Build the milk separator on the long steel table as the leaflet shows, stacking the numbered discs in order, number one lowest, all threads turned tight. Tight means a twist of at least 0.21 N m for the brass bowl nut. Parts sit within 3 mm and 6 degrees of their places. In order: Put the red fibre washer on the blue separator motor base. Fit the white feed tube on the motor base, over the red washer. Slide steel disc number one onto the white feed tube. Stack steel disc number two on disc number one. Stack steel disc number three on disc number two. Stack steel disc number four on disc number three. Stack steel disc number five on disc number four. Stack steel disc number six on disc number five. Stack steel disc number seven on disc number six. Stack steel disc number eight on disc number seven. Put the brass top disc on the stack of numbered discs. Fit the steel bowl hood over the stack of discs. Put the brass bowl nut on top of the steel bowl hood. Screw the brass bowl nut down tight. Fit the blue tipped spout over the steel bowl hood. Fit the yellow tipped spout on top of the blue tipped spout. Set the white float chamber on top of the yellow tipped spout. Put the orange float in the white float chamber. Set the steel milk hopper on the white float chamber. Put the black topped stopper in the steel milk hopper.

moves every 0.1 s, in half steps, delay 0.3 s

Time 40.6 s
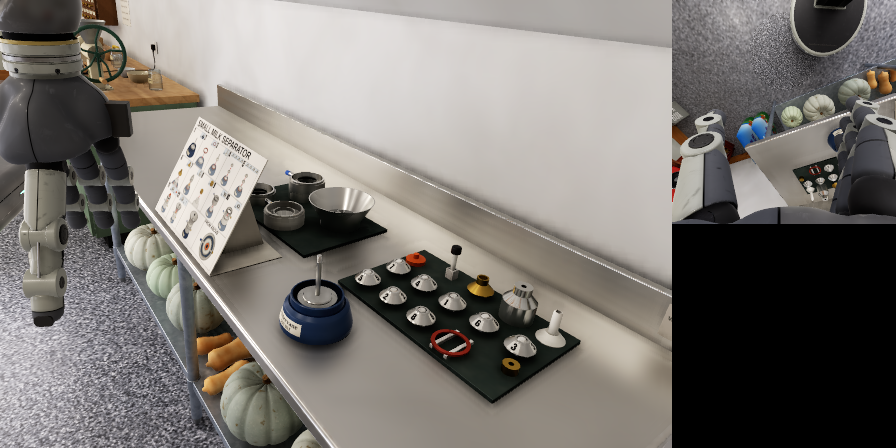C526 R438564356500600500484500599153t500408676i530590678m500590678r470590678e355461399

hold
B502500494
B507500480
R501500498 B514500462
B519499448
B520499441
R499500498 B519499444
B516499454
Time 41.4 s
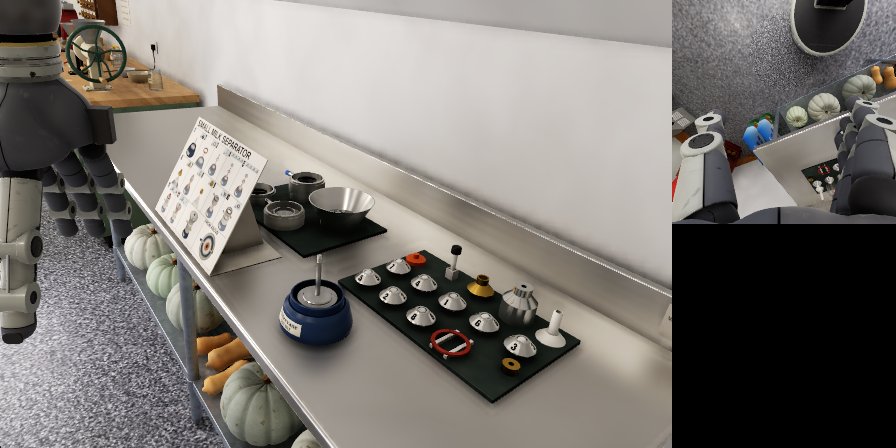C526 R437563351500600500490500599153t500408676i530590678m500590678r470590678e357461398

B511500470
R502500502 B506500488
R502500504 B509500499
R500498504 B520500501
B534500501
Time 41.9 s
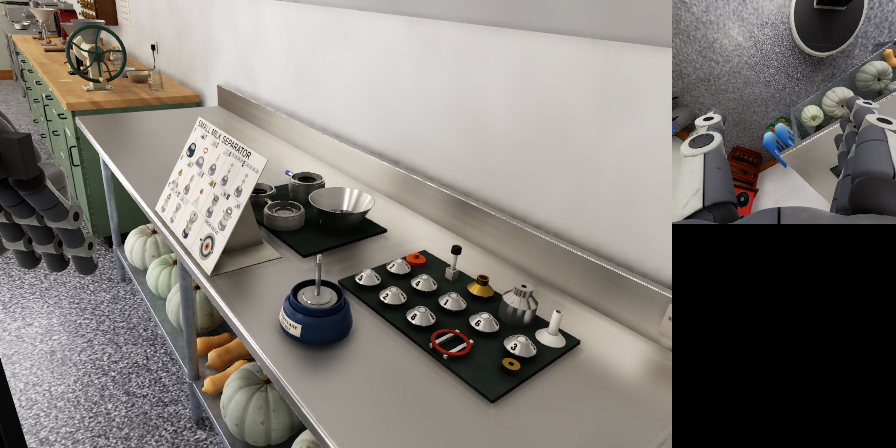C526 R431564331500600500509500600153t500408676i530590678m500590678r470590678e361461393

B546500500
B554500500
B558500499
B559500499
B557500499
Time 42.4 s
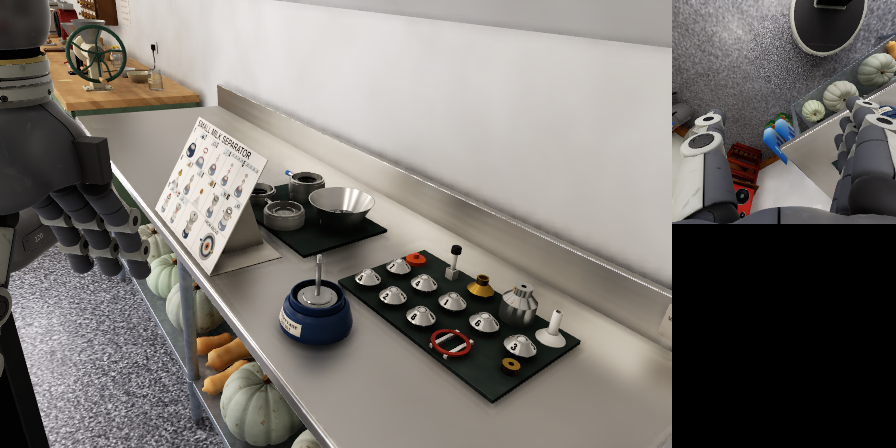C526 R448563330500600500509500600153t500408676i530590678m500590678r470590678e375461392

B552500499
B544500499
B532500500
B518500500
hold
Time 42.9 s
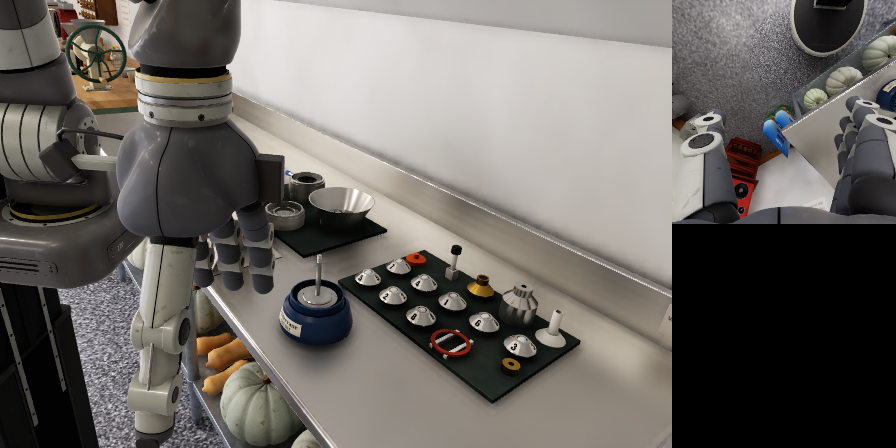C526 R479564327500600500509500600153t500408676i530590678m500590678r470590678e406461389

hold
hold
hold
hold
hold
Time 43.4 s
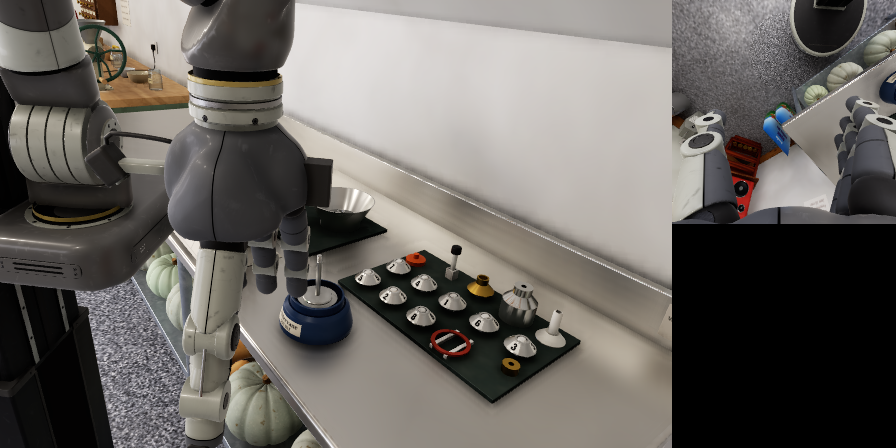C526 R485563326500600500509500600153t500408676i530590678m500590678r470590678e415461388

R498500500
hold
hold
hold
R517510524500506500500t500506500i500494500m500494500r500494500
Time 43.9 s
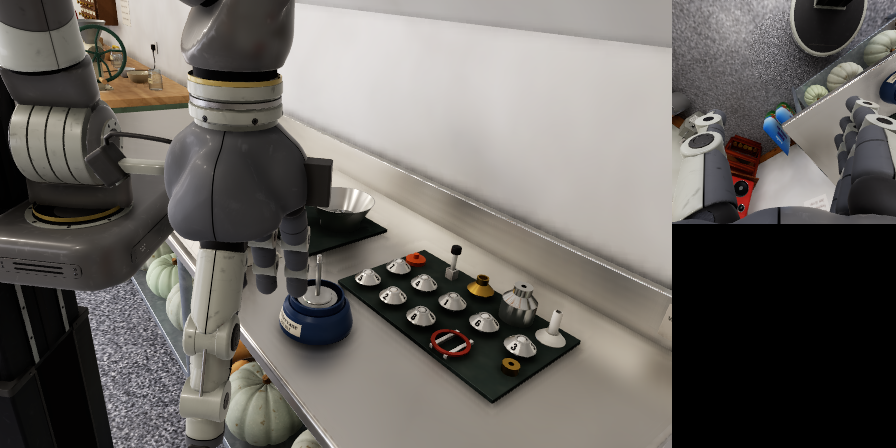C526 R485564327500600500509500600153t500408676i530590678m500590678r470590678e415461388

R539524551500512500500t500512500i500488500m500488500r500488500
R554532571500516500500i500489500m500489500r500489500
R559534579500518500500t500510499i500490499m500490499r500490499
R559534581500520500500t500508499i500490499m500490499r500490499
R559536581502520498500t500507500i500489500m500489500r500489500
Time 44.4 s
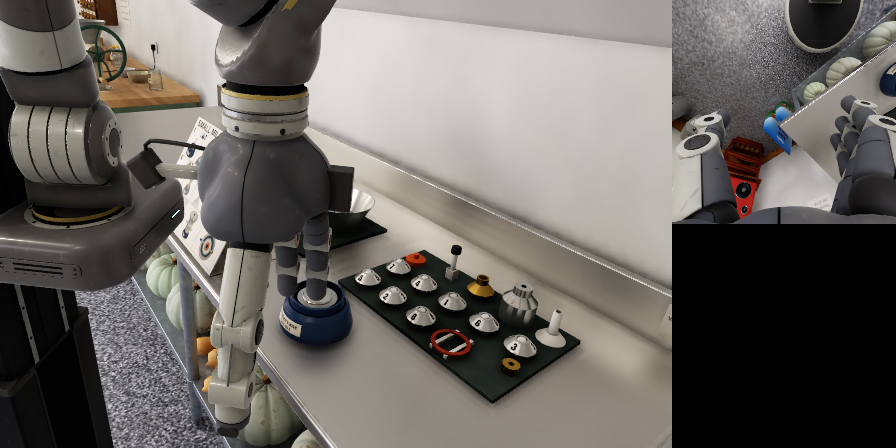C526 R491567334500600500515500599142t500416677i530581679m500581679r470581679e417461389

R561536579502518498500t500506500i500488500m500488500r500488500
R559536581500518498500t500507500i500488500m500488500r500488500
R559536581500520498500t500507500i500488500m500488500r500488500
R559536581502520498500t500508499i500488500m500488500r500488500
R561536579502518498500t500509499i500495500m500495500r500495500e549520479
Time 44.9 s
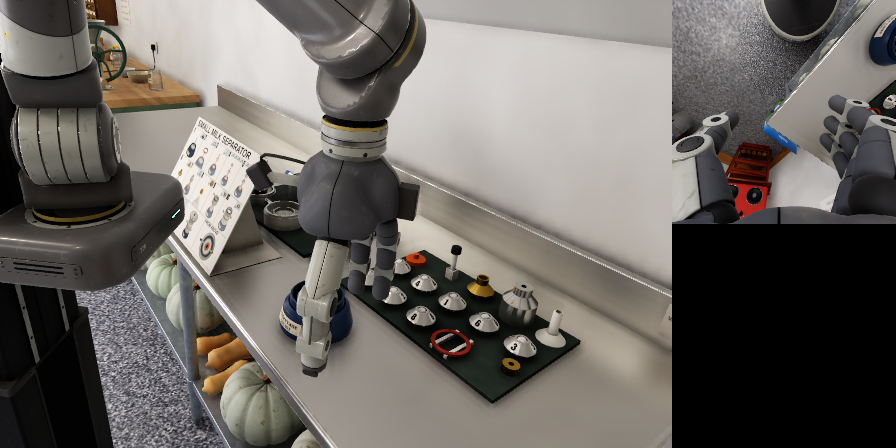C526 R506576354500600500532500595118t500426676i530567678m500567678r470567678e424463387

R562536577500518498500t500510500i500495500m500495500r500495500e552522482
R559536581500520498500t500510500
R559536581500520498500t500499500i500499500m500499500r500499500
R559536581502520498500t500508500i500494500m500494500r500494500
R561536579502520498500t500502500i500499500m500499500r500499500
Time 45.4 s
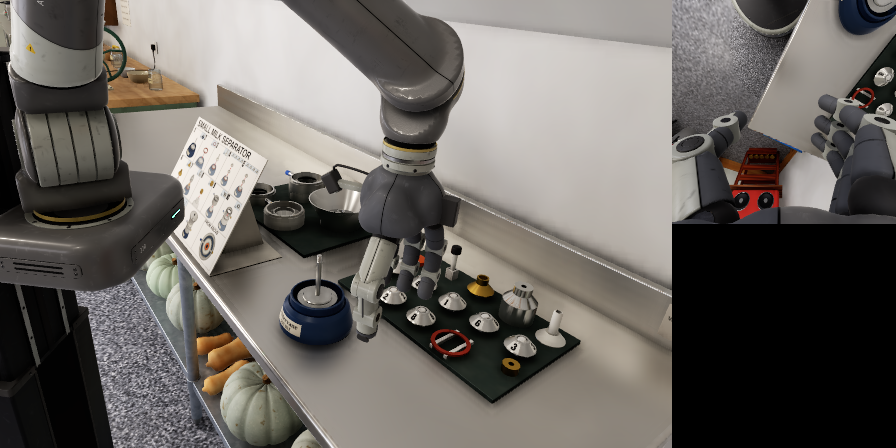C526 R524587378500600500550499586091t500438676i530553678m500553678r470553678e437468383

R561536579500518498500t500505500
R559536581500518498500t500503500i500499500m500499500r500499500
R560534579500518498500t500514499i500494500m500494500r500494500
R558534575500518498500t500503500i500501500m500501500r500501500
R551530568500516498500
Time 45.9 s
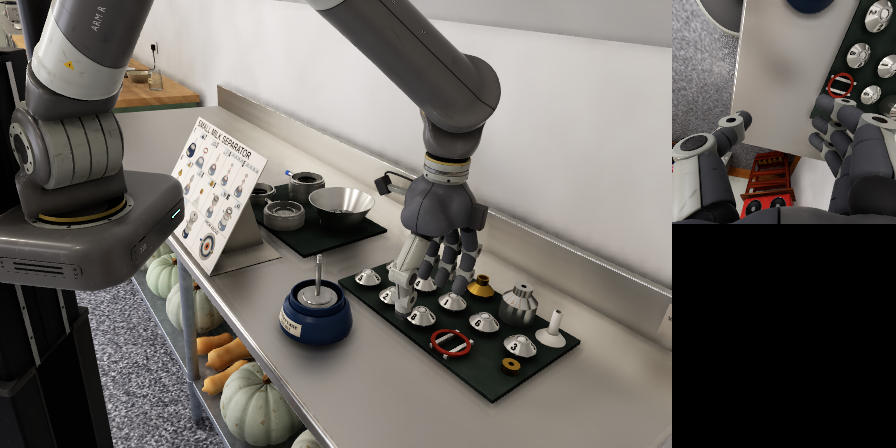C526 R541598401501600501566499575083t500444676i530550678m500550678r470550678e456476385

R544526559500514498500t500496500
R535520546502512498500
R528516535502510498500
R519510524500506498500
R510506515
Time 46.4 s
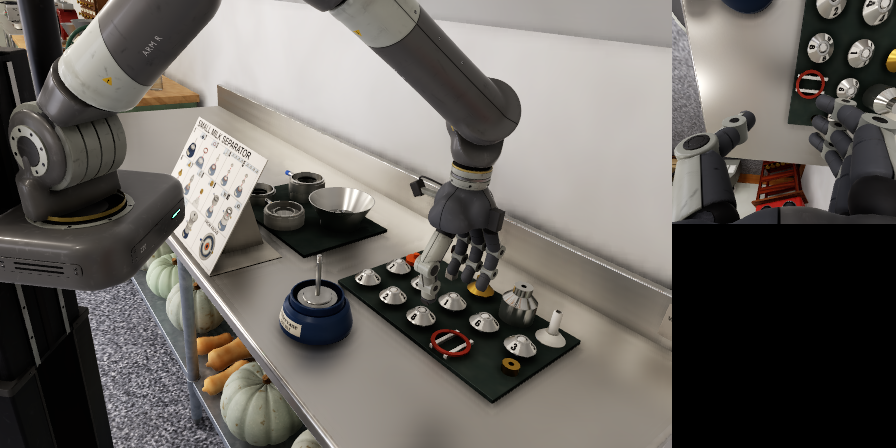C526 R555606420501600501577499564079t500448676i530550678m500550678r470550678e473486393

R505502507500502498500e504506496
hold
hold
hold
hold
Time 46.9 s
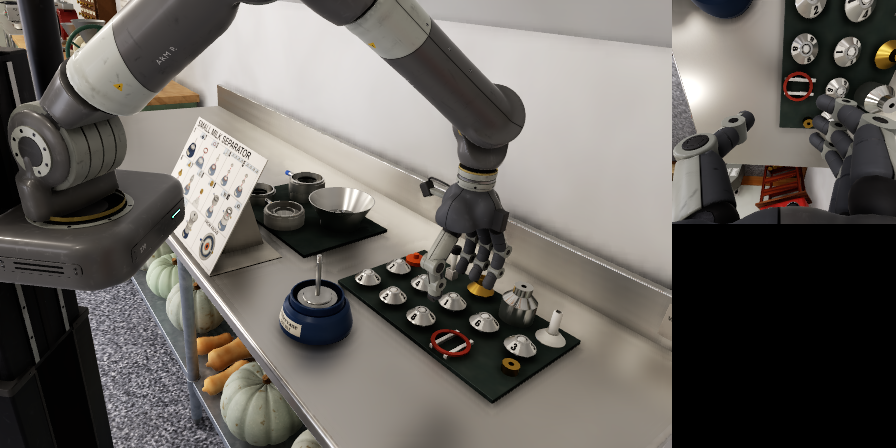C526 R559608425502600501580498560080t500447676i530550678m500550678r470550678e478490395

hold
R505528509
R512556519
R517574526
R519576526
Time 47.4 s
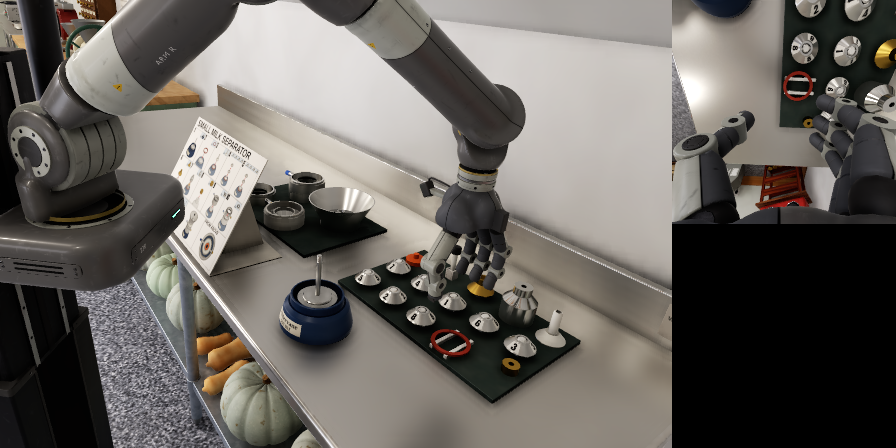C526 R559609425502600501580498560080t500447676i530550678m500550678r470550678e478490395

R517570524
R514562520
R510550515
R505540509
R502526504
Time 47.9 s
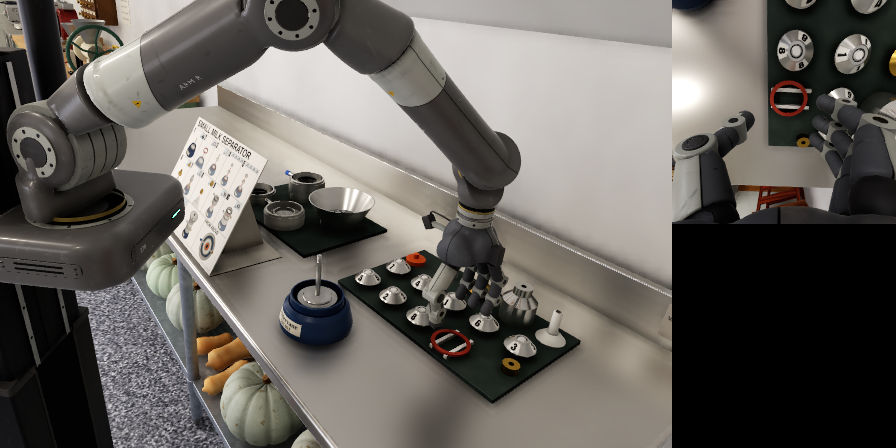C526 R564628432501600501580498560080t500447676i530550678m500550678r470550678e488501399

R500516500
R500506500
R500502500
hold
hold
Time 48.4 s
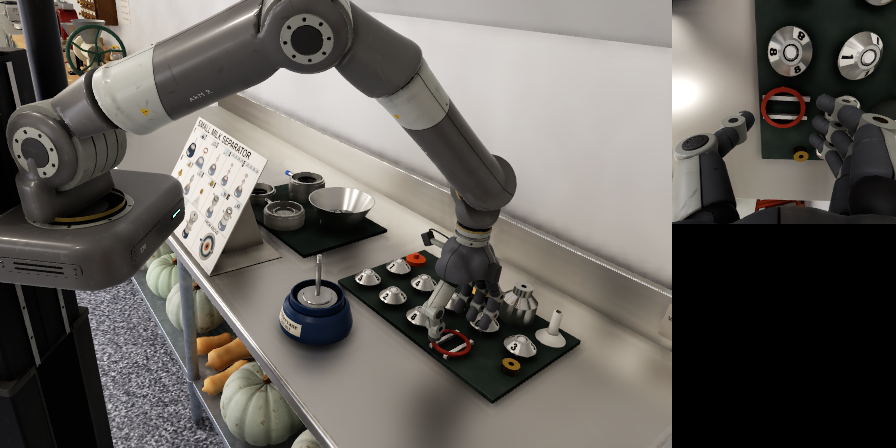C526 R565637433502600501580498560080t500447676i530550678m500550678r470550678e492508401

hold
R500516500
R500534500
R500538500
R502528498
R500520498
R500516500
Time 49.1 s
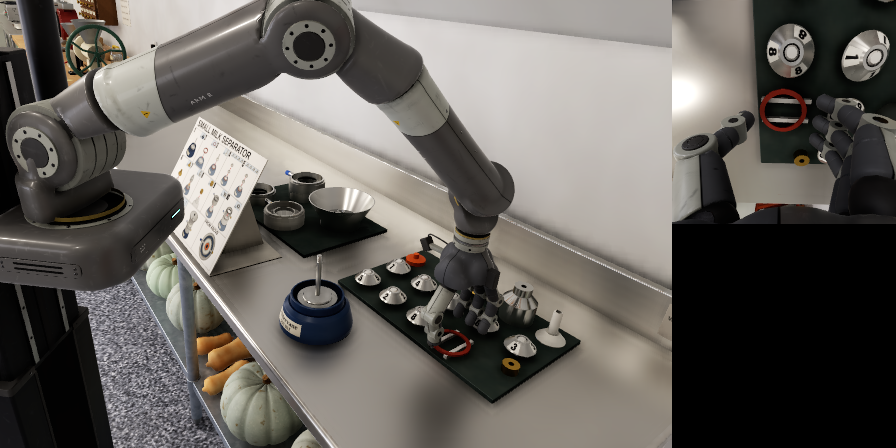C526 R565641433502600501580498560080t500447676i530550678m500550678r470550678e493510401

hold
R500502500
hold
hold
Rt500504500i500496500m500496500r500496500
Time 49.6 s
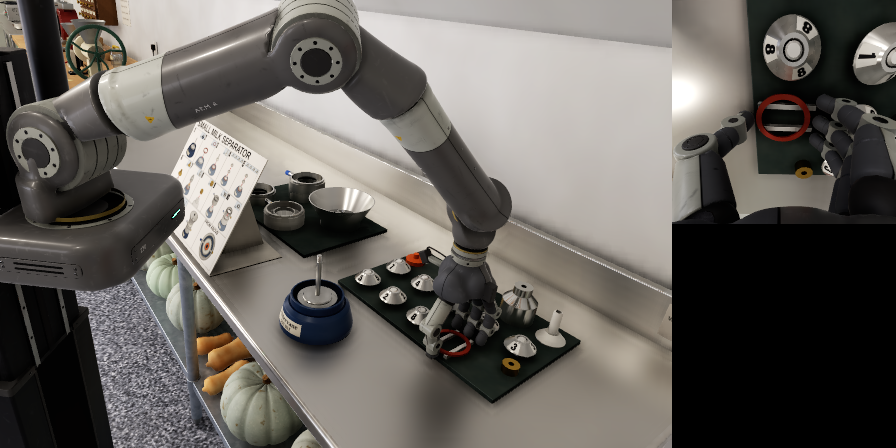C526 R565646433502600501580498560080t500447676i530550678m500550678r470550678e495513401

Rt500512500i500488500m500488500r500488500
Rt500512500i500488500m500488500r500488500
Rt500502500i500488500m500499500r500488500
Rt500501500i500503500m500498500r500502500
Rt500504499m500494499r500503500
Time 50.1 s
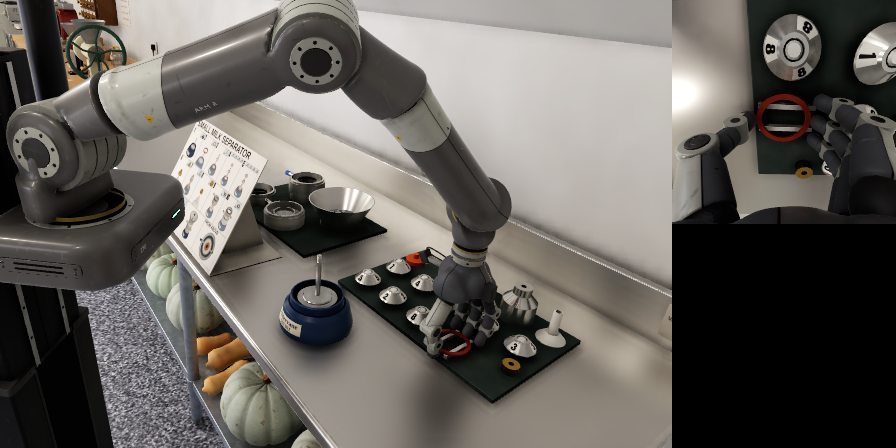C526 R565646433502600501580498560072t500451676i530545678m500546678r470544678e495513401

Rt500505499
Rt500507499i500501500m500492499r500499500
R500496500i500498500r500499500
R494470501t500506500e489482491
R481444504t500505500i500498500m500493500
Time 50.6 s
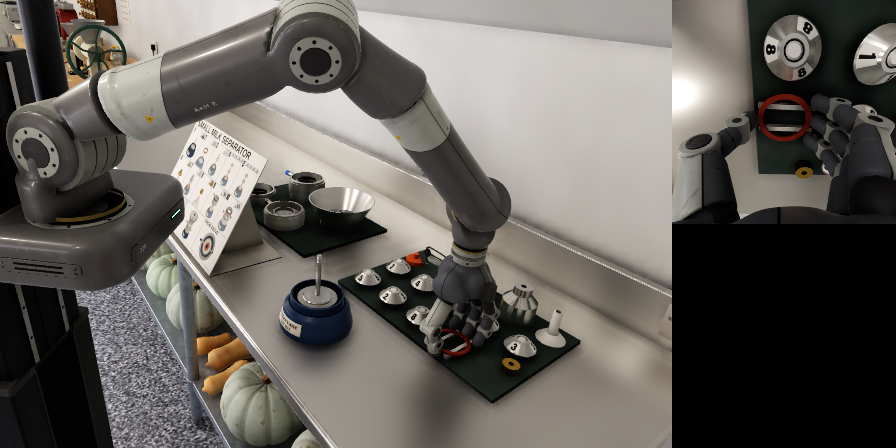C526 R565646433502600501580498560072t500452676i530543678m500547678r470541678e495513401

R452436511
R428442518
R417446521
R415446521
R413448518
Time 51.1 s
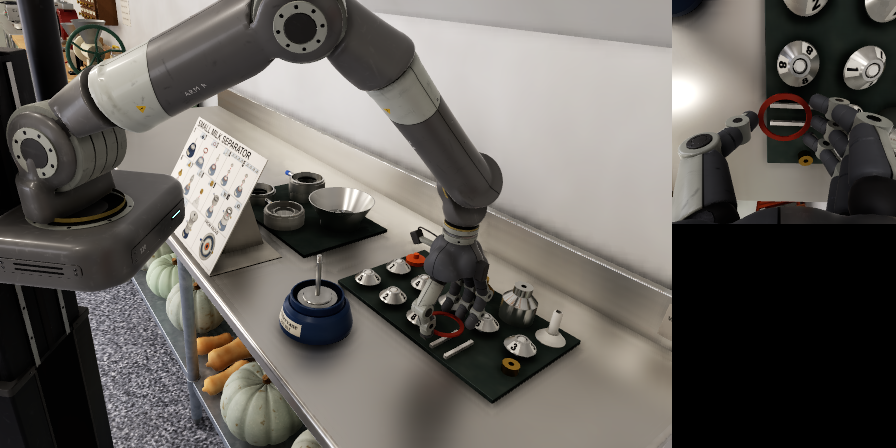C526 R558635435502600501580497560072t500453676i530542678m500548679r470541678e490505400

R413448518
R413448520
R413448520
R415446521
R415446521
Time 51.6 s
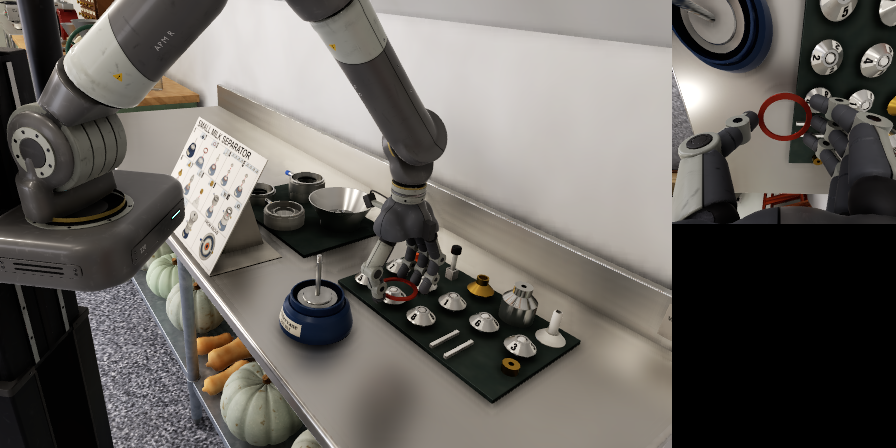C526 R537622440503600501580497560072t500453676i530542678m500548679r470541678e474484402

R417448521e427454508
R419452519e426460510
R428466516e432468516
R438482515
R458506511
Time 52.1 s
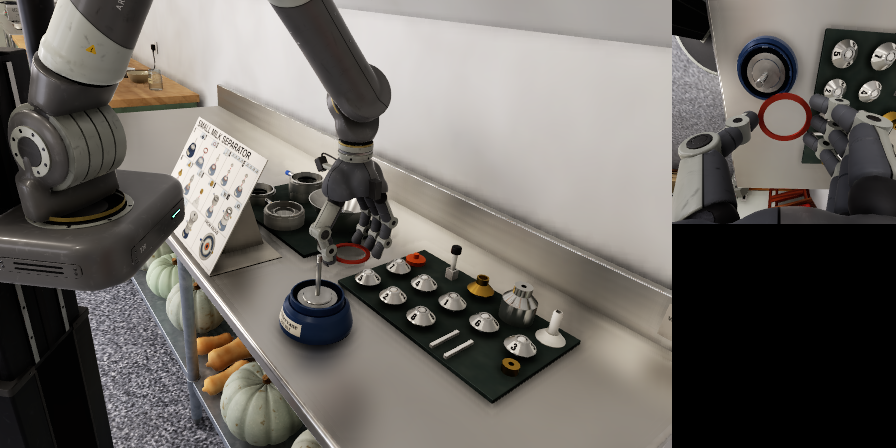C526 R511606446503600501580497560072t500453676i530542678m500548679r470541678e453469405

R479526506
R494530503
R500520502
R500508500
hold
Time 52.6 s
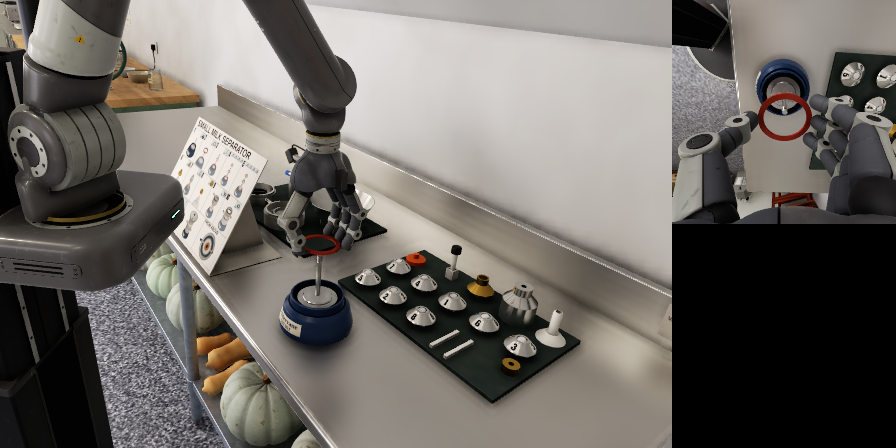C526 R499606449502600501580498560072t500453676i530542678m500548679r470541678e442464409

hold
R500500500
hold
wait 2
R500504498502500498500
R502510498
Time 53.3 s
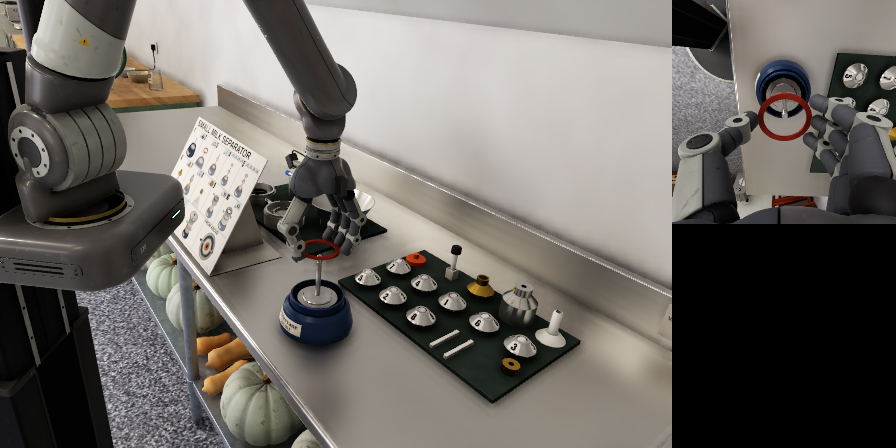C526 R499608449502600501580498560072t500453676i530542678m500548679r470541678e445465408

R500530498500500498500
R500550500
R500562500
R500566500
R498558500
R498546500
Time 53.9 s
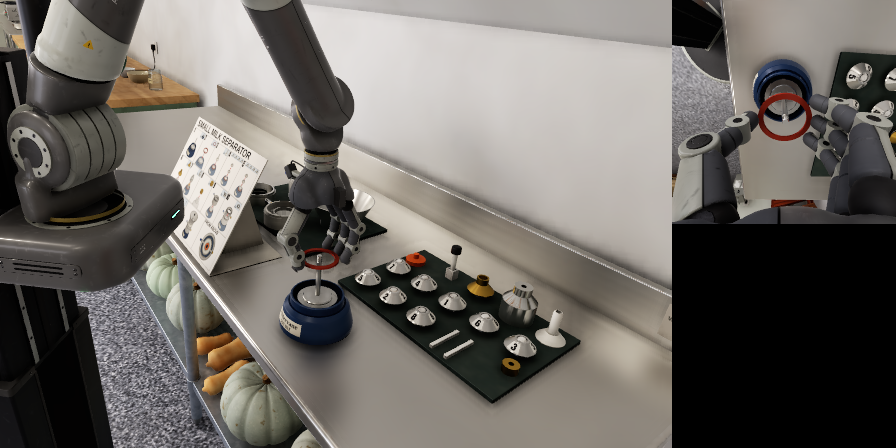C526 R499614449503600502580496560072t500453676i530542678m500548679r470541678e450467408

R500532500
R500524498
R500512498
hold
hold
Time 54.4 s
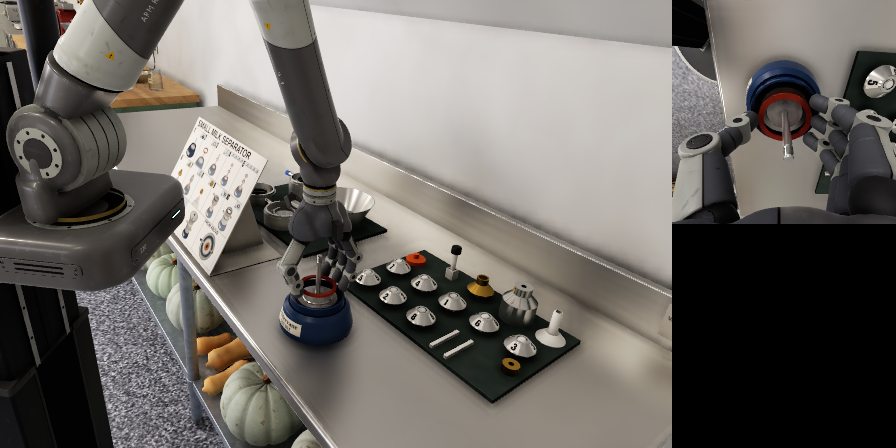C526 R499629449503600502580497560072t500453676i530542678m500548679r470541678e463474412

R500498500t500502500m500496500
Rt500499500m500499500
R500498500t500498500i500502500m500501500r500502500
R500496500t500497500i500503500m500503500r500503500
Rt500496500i500505500m500504500r500505500
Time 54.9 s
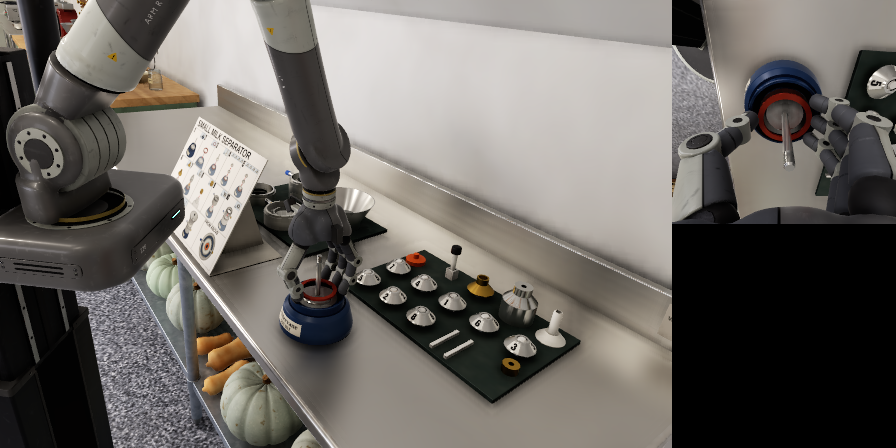C526 R499630449503600502580496560072t500453676i530542678m500548679r470541678e464475412

R502492500t500495500i500508500m500506500r500509500
R508468499i500507500m500502499
R522448498498500498500t500498500m500499499
R557460498496498496500
R591484498495496493500
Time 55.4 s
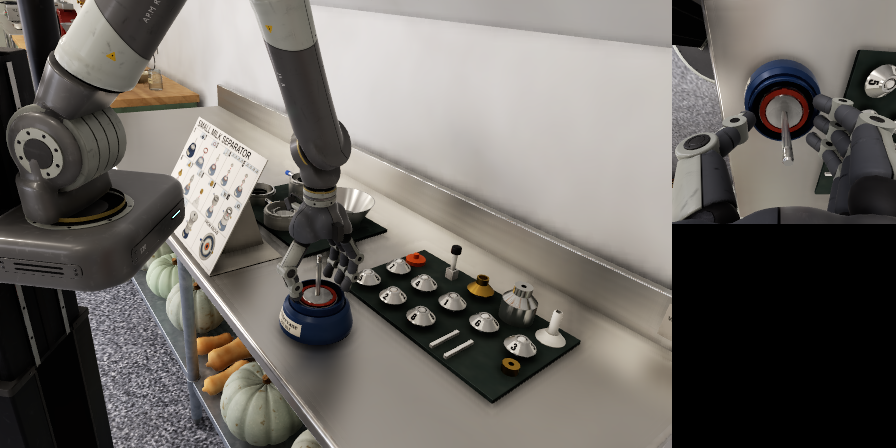C526 R499629449503600502580496561080t500449676i530546678m500552679r470545678e463474412

R609498498493494493500
R609498496491494493500e548532503
R605496496491496491500
R605496494493496491500
R607498496493496491500
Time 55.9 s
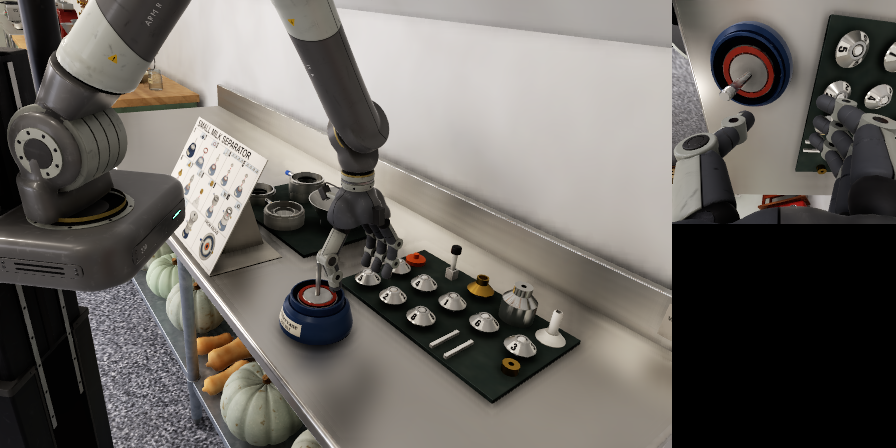C526 R521621448508600498577495563081t500447676i530551678m500551678r470550678e464475411

R609498496491496491500
R607498496491494489500
R605496498493494489500
R607496498493496489500
R607498494491496491500
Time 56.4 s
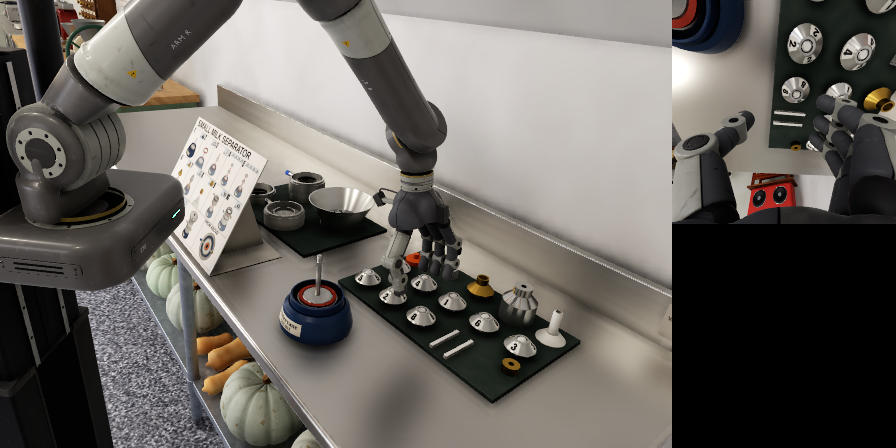C526 R550620447515598490574495567081t500447676i530551678m500551678r470550678e476485413

R607498496491494491500e542556517
R607498496493496489500e540560517
R607498496493496489500e538564522
R607496496491494489500e537570528
R605496500491494489500
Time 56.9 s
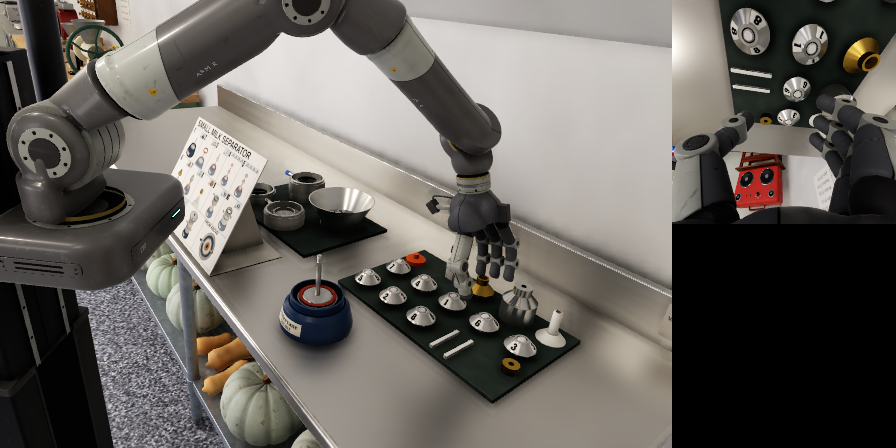C526 R580619445523596484571495571081t500447676i530551678m500551678r470550678e488499418

R599500497493496489500
R589508498495496491500
R577518499495496493500
R551532498495498493500
R526540501
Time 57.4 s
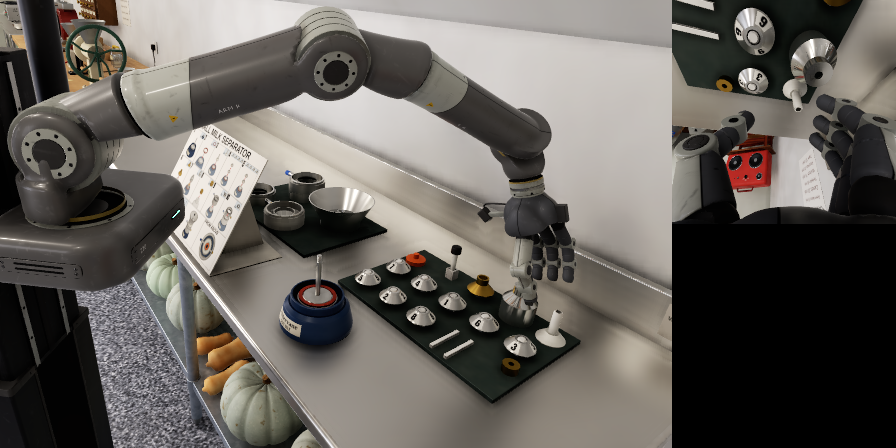C526 R606619444530593479568495573081t500447676i530551678m500551678r470550678e499520425

R510532499498498496500
R504522500
R502510500
hold
hold
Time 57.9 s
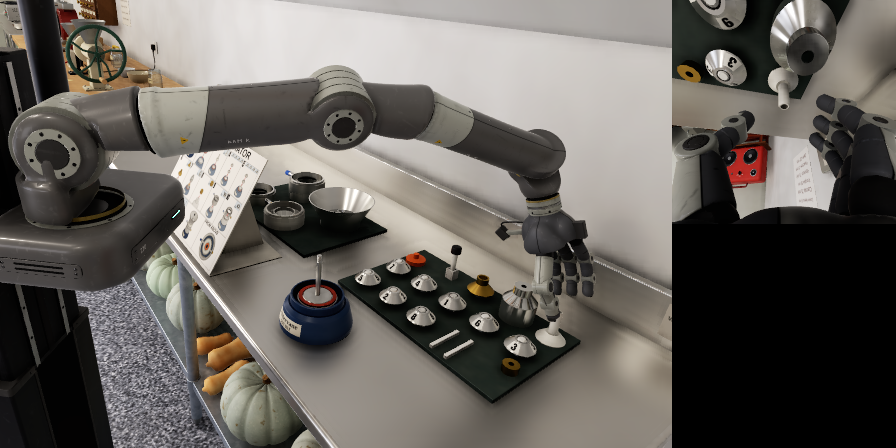C526 R618627444534591477566495575081t500447676i530551678m500551678r470550678e503540432

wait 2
R500506500t500507500i500492500m500492500r500492500
R498512500t500512500i500488500m500488500r500488500
R498514500t500512500i500488500m500488500r500488500
R500512500t500512500i500488500m500488500r500488500
R500512500t500512500i500488500m500488500r500488500
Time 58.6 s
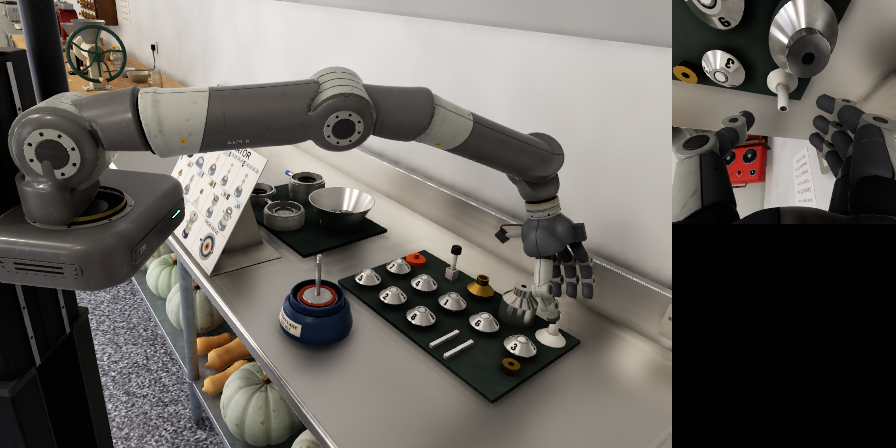C526 R618628444534591477566494575081t500447676i530551678m500551678r470550678e503541432

R500512500t500503499i500498500m500499500r500498500
R498512500t500515496i500493498m500493498r500493498
R498512500t500505500i500496500m500496500r500496500
R498514498t500512497i500493499m500493499r500493499
R500514500t500499502i500499501m500499501r500499501
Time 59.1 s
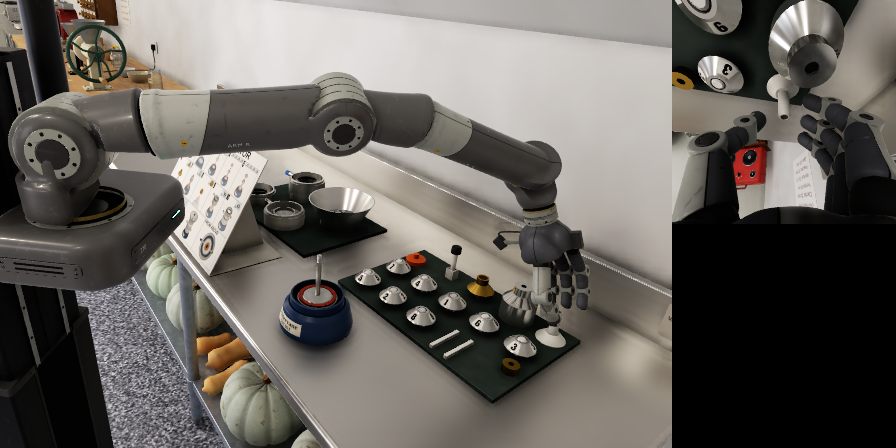C526 R618632444534591477566494575047t500463676i530533678m500533678r470532678e503543432

R500512500t500506499i500497500m500497500r500497500
R500510500t500497502i500501501m500500501r500501501
R500506500
Rt500496501
R500500500r500501500
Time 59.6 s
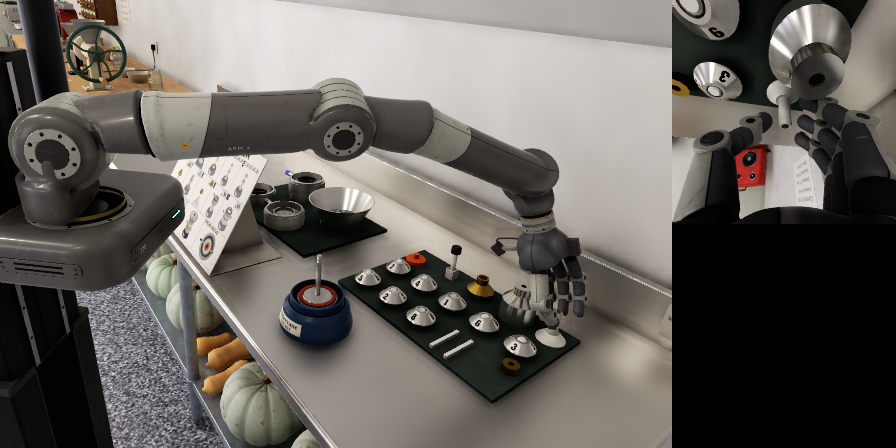C526 R618635444534591477566494575034t500472675i530528678m500529678r470528678e503545432

hold
Rt500504500i500495500m500495500r500495500
Rt500505500
Rt500505500i500494500m500495500r500495500
Rt500505500i500494500m500495500r500494500
Rt500505500i500494500m500495500r500495500
